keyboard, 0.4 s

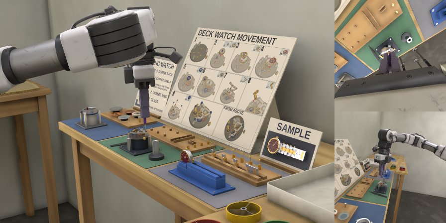R -72 339 1335, 0 100 -1, 14 -1 -99, 8. Base. Camera 1281, -1 25 97, 100 5 0

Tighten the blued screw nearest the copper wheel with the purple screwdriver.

> q51 x7
